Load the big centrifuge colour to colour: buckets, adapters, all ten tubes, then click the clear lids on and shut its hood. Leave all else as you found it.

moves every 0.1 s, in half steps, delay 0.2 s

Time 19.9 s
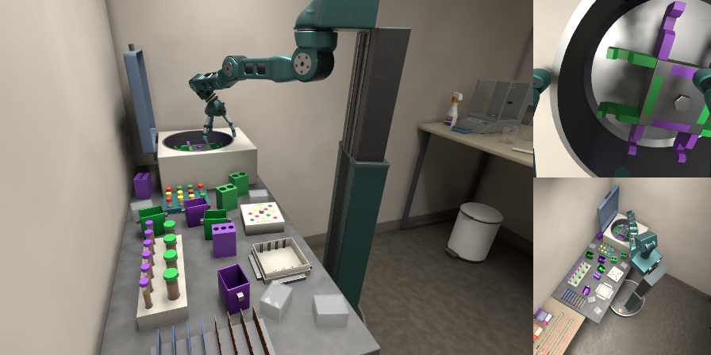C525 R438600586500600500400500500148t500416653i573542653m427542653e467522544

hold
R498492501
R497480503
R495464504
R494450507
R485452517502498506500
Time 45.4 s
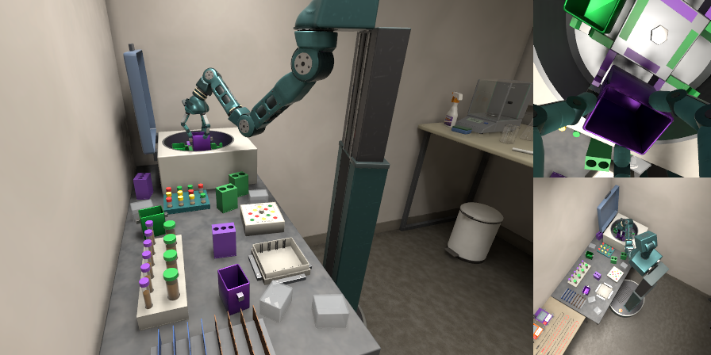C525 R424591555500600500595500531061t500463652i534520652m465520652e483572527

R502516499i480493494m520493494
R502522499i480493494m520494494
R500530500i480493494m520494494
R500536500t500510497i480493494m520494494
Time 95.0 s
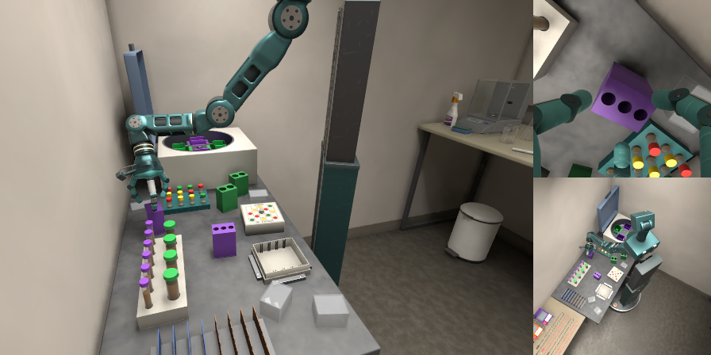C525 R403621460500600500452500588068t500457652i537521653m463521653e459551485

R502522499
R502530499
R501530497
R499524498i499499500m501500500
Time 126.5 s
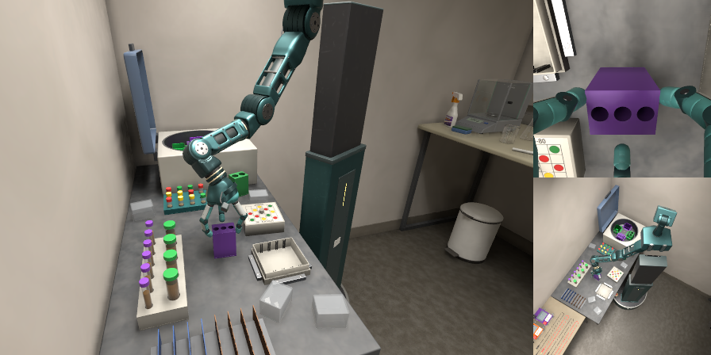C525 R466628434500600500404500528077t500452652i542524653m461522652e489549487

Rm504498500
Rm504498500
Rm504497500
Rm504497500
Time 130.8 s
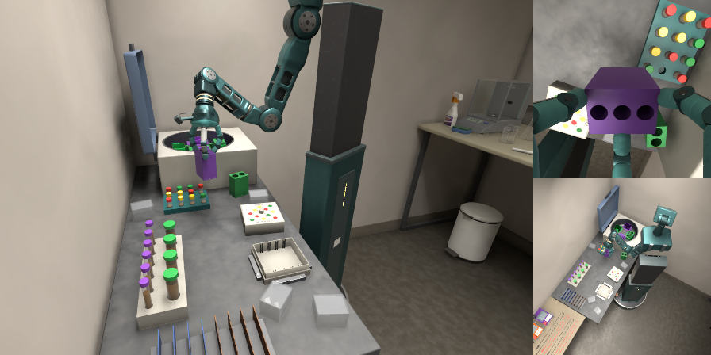C525 R444585494500600499505501600060t500454652i540523652m481511652e498564525

R461466625503564501500
R462470627502562499500
R463474629503560497500
R463480631504558499500
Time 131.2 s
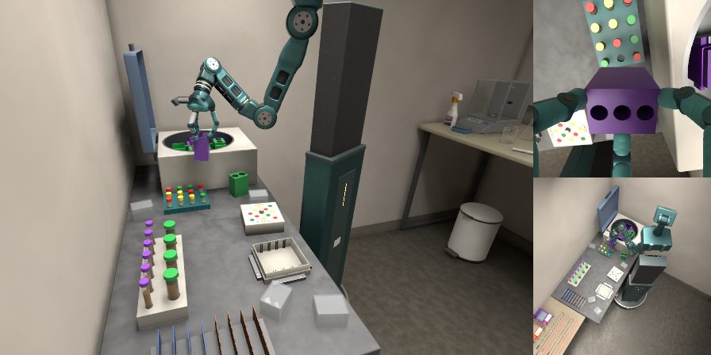C525 R436578517499600499545501589060t500454652i540523652m481511652e495564530

R461486631502558499500
R461490631502560499500
R460492632503560501500
R459494630503558501500
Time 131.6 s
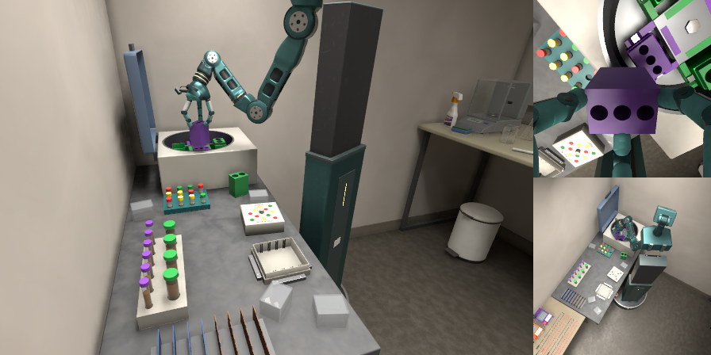C525 R429574543501600499578500562060t500454652i540523652m481511652e490560540

R459494630503558501500
R460496628503558501500
R460502621503556501500
R465512606503548501500
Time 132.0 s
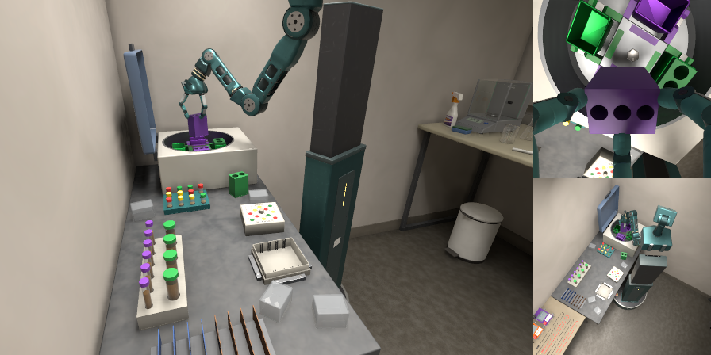C525 R421573570501600499597500524060t500454652i540523652m481511652e484555551

R470520587503540501500
R479534562504528500500
R485544538504518500500
R491544516502510499500
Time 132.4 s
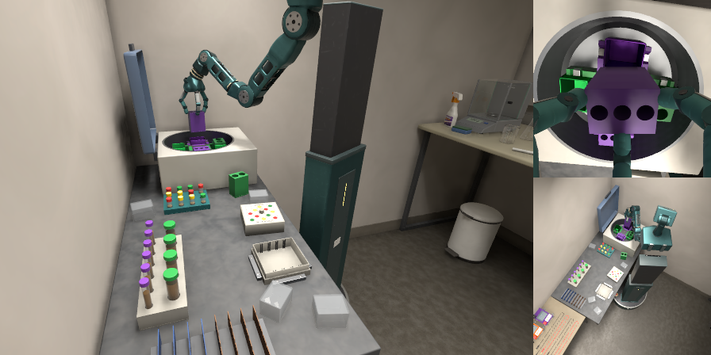C525 R414576593500600498599500488060t500454652i540523652m481511652e479549559

R496534506
R498518501
hold
hold
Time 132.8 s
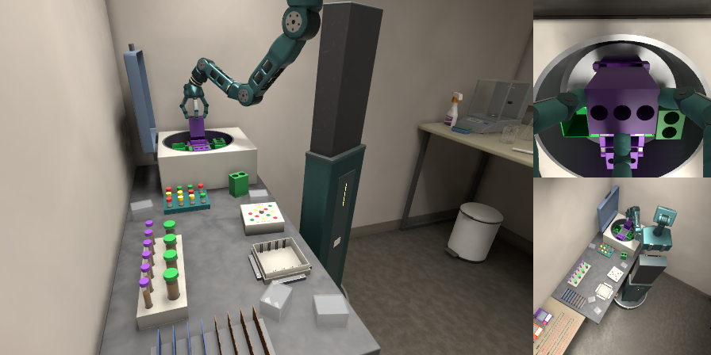C525 R411584598501600499598499479060t500454652i540523652m481511652e479549560

hold
R500504496503498503500
R500508494506498504500
R500512496
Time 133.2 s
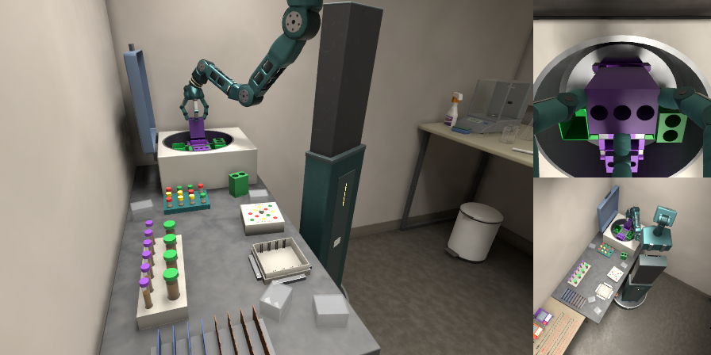C525 R411585598500600500598500480060t500454652i540523652m481511652e480549560

R499512498
R500516500
R500518500t500513497m512493495
R500524500
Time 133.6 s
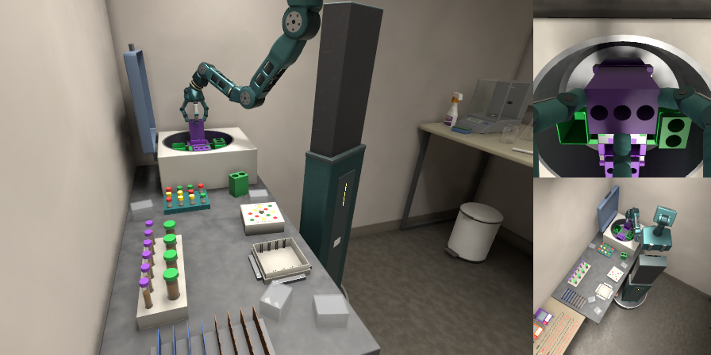C525 R411588597499600502598502480060t500454652i540523652m481511652e481551558

R500534500
R500542500
R502548499
R502550499
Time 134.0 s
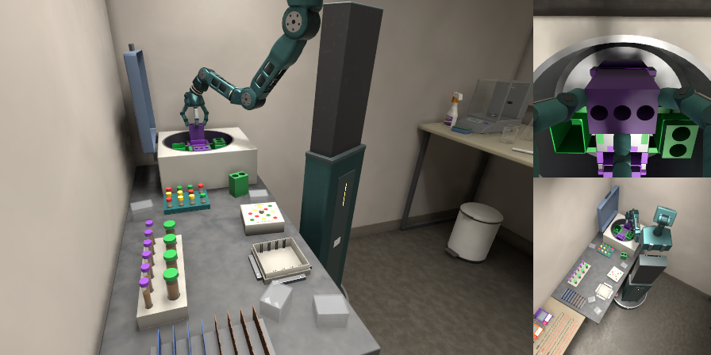C525 R411594598499600502598502480060t500454652i540523652m481511652e482552557

R500546500
R500538500
R500530500
R500522500
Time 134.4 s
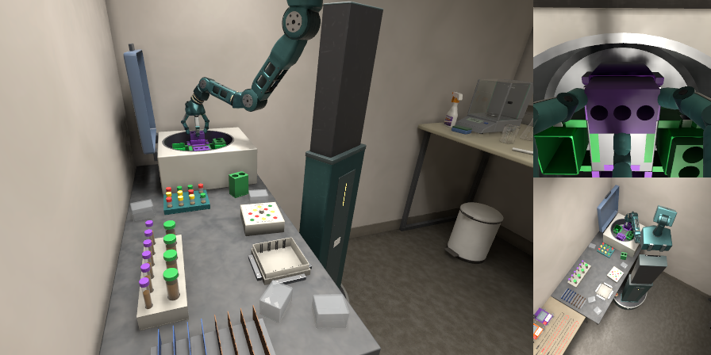C525 R411604598499600502598501480060t500454652i540523652m481511652e484553556

R500514500
hold
R502504499
hold
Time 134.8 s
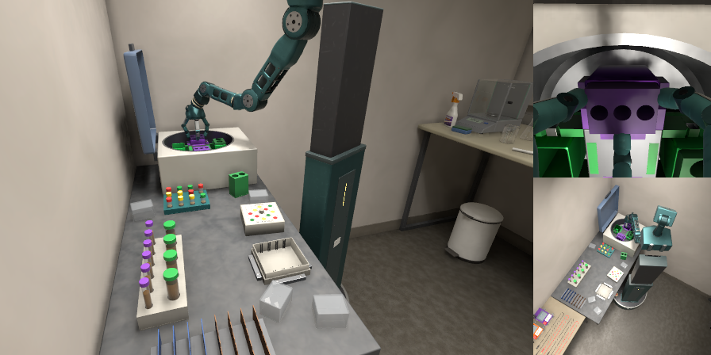C525 R411607598499600502598502480060t500454652i540523652m481511652e484553556

hold
R498500501500500500500
hold
hold
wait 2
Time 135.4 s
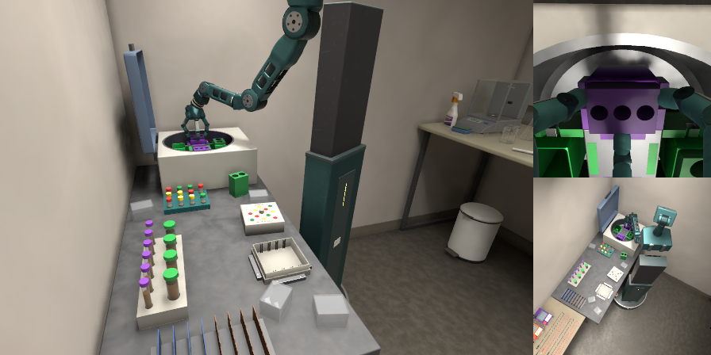C525 R411607598499600503598501480060t500454652i540523652m481511652e484553556

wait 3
R500500500500500500500t500509499i488494498m509496497
Rt500503500i496498500m503499499
Rt500499500i501500500m499500500
Rt500499500i501501500m499501500
Rt500498500i501501500m498501500
Rt500498500i501501500m498501500
Rt500494500i505503500m493504500
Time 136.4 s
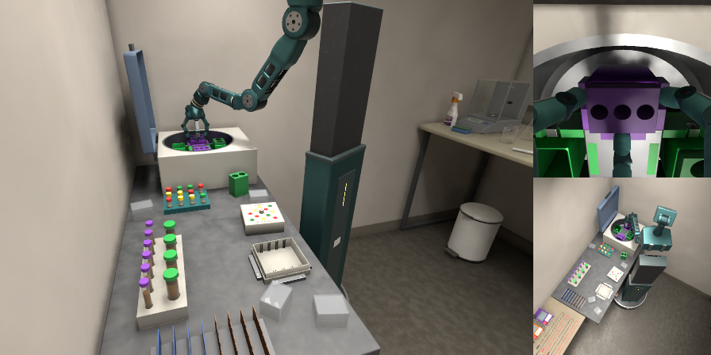C525 R411607598499600503598501480064t500452652i542524653m479512652e484553556

Rt500491500i508505500m485509500
Rt500495500i506503500m481511500
Rt500499500i502501500m483510500
R500498500t500503500i498499500
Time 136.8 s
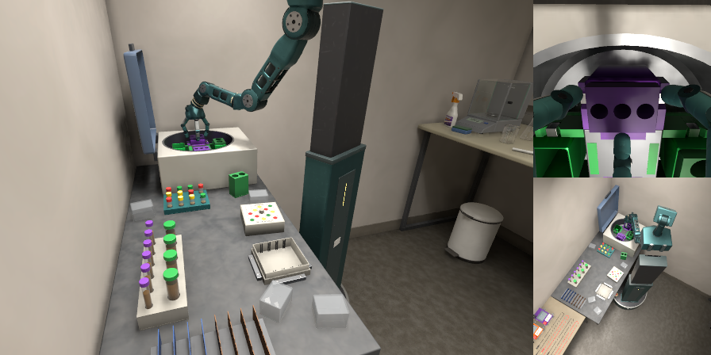C525 R411607598499600503598502480077t500446652i547527653m472516652e484553556

R502490499t500504500i497498500
R504476499498500501500i497498500
R503458497498498501500t500501500
R502444493498494501500t500503500i498499500m503498500
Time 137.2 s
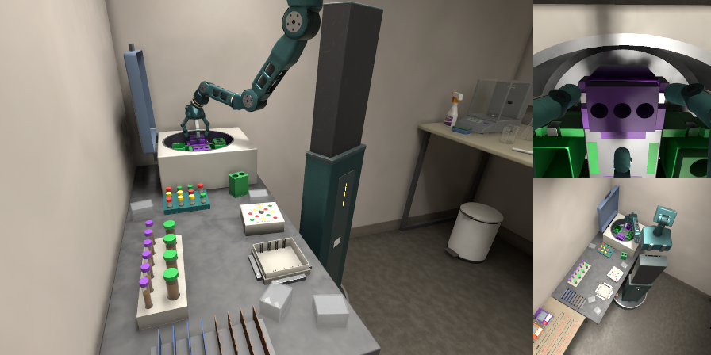C525 R411607598499600503598502480090t500446652i548527653m456525653e484553556

R503442481500484500500t500505500i493496500m504498500
R509450468499470498500t500505500i491495500m504498500
R512468454499458498500t500505500i496498500m504497500
R515482445499448498500t500505500i496498500m504498500
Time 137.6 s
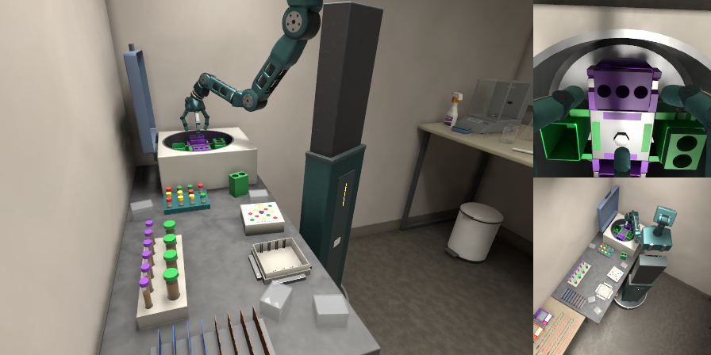C525 R412596596498600502599502485083t500450652i544525653m457525653e484553556

R517494435499440498500t500502500i497498500
R518498431499436498500t500506499i490494498m508495498
R518504431499434498500t500503499i497498499m503498499
R517506429497434499500t500501500i502501500m499500500
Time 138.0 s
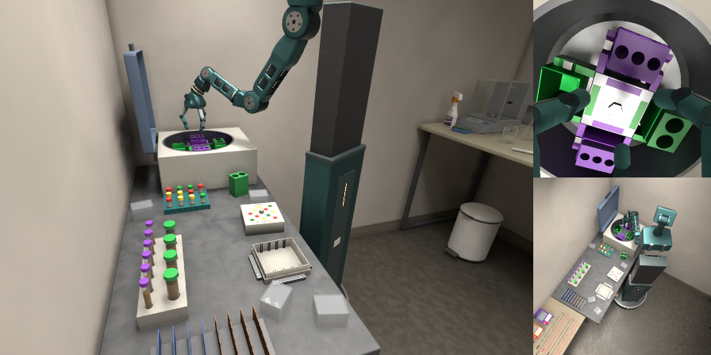C525 R415592583499600502596501527070t500456652i537521653m462522652e486556553

R517506429497434497500t500498501m497502501
R518506431499436496500
R517506435499440498500
R516506442497446499500
